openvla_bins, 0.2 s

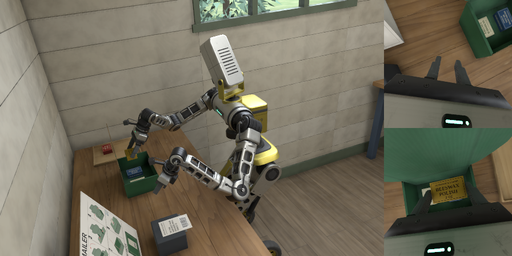R -310 120 1480, -45 87 21, -36 -39 85, 80. L -148 262 1263, -45 71 54, 27 -46 84, 34. Base. Camera 892, -10 -89 -45

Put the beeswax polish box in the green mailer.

142 151 102 128 128 128 174 128 128 128 128 128 128 78 128 128 128
